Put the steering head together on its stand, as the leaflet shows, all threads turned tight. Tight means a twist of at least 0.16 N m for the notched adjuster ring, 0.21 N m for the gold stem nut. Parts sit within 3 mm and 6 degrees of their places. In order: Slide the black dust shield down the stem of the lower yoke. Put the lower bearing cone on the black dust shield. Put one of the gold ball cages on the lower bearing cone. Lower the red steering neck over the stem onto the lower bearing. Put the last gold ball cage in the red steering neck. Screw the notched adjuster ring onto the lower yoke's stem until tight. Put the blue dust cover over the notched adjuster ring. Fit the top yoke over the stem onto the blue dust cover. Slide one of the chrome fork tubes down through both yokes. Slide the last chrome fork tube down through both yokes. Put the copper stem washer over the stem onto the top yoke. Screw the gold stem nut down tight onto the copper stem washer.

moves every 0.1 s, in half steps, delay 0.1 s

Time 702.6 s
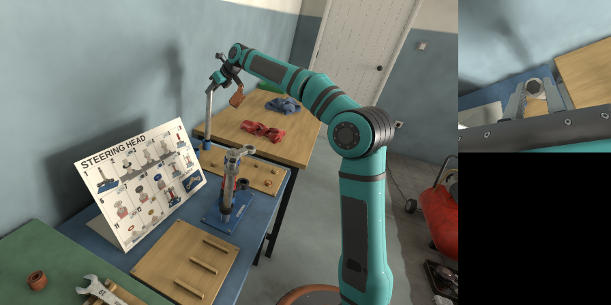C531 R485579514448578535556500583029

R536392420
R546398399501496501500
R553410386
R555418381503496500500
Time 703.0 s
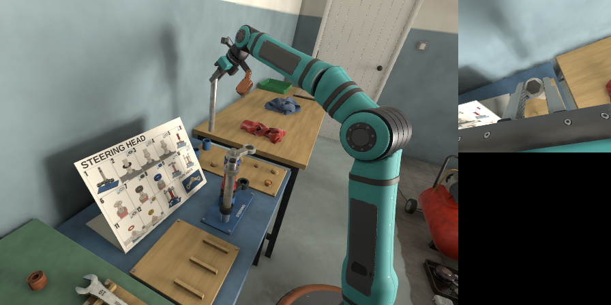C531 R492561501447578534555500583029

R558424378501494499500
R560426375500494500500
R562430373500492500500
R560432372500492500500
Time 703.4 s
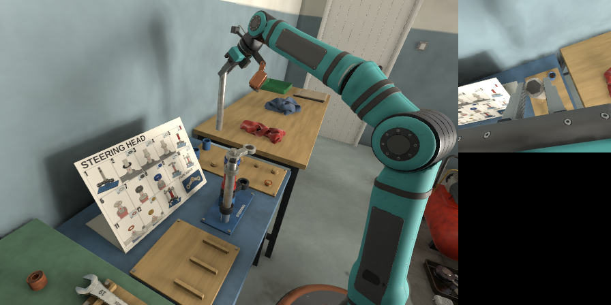C531 R501550482447578533553500585029

R562436370500492500500
R562438370500492500500
R562440370
R563442369501494501500
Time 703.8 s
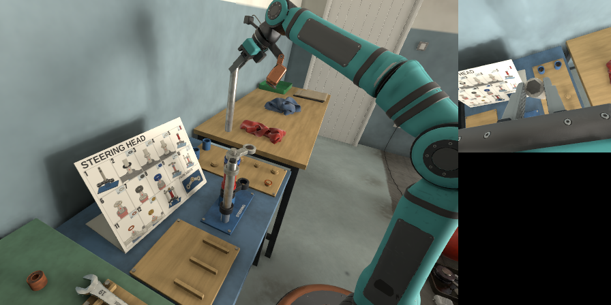C531 R511541462446578530549500587029

R564448367500494500500
R564452367
R564462367500496500500
R560472375
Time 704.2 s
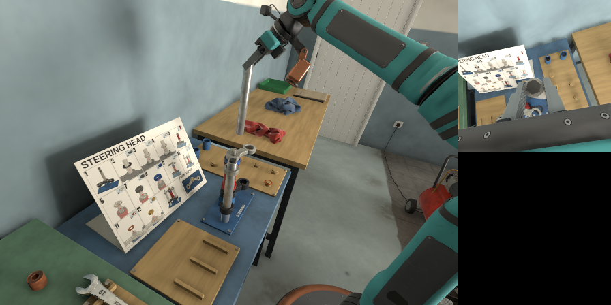C531 R520534444445578529547500588029

R549492399
R534508431500498500500
R519514463
hold
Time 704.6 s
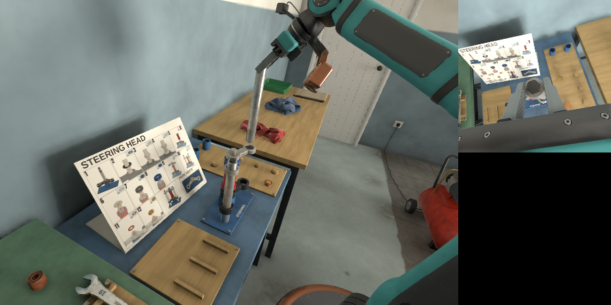C531 R527534428445578529546500589029

hold
hold
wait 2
R503494497501500501500
R503498497
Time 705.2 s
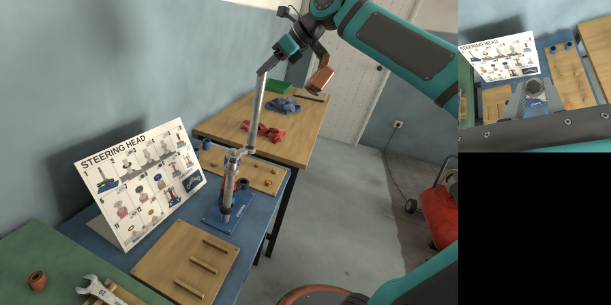C531 R528535428445578528546500589029

R503504497
R503512497
R501516499
R503518497
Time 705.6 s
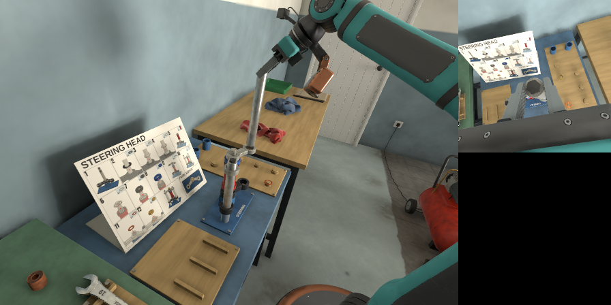C531 R528537428444578529546500589029

R503516497
R503512497
hold
hold
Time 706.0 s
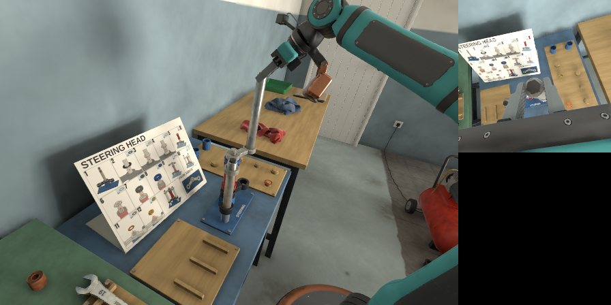C531 R528539427444578529546500589029

hold
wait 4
R503498497
hold
hold
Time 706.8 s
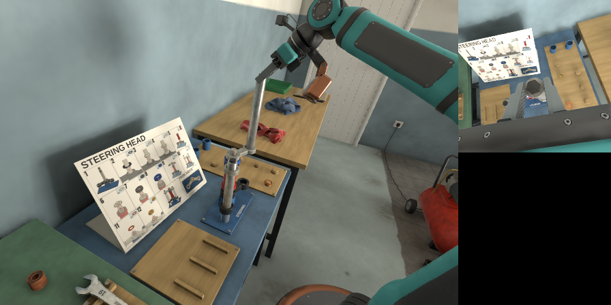C531 R528540427444578529546500589029

hold
R501506499
R503522500
R503548500
R501570499
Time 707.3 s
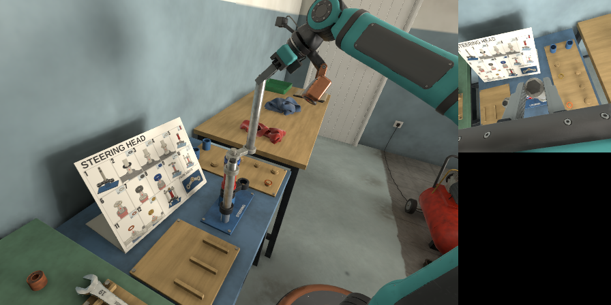C531 R528541428444578529546500589029

R503588497501500499500
R503596497
R503600497
R503598497
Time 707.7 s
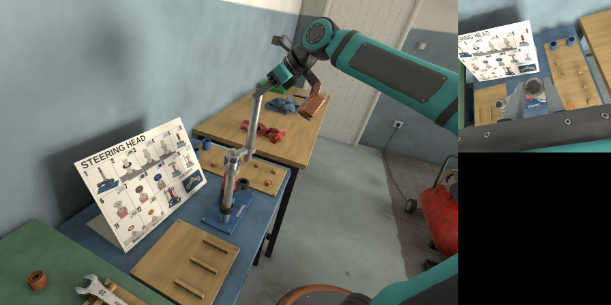C531 R527556428444578529546499589029

R503592497
R504578498
R505560497
R504542498
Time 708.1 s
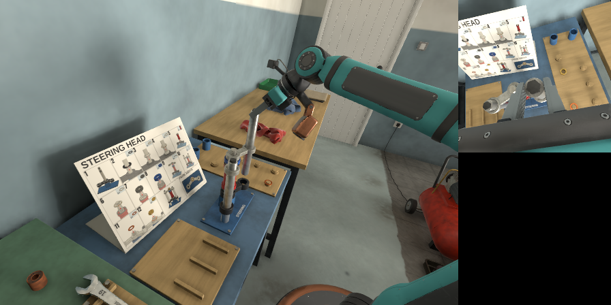C531 R527570428444578529546499589029

R503532497
R503528497500500500500
R503540497
R503556497
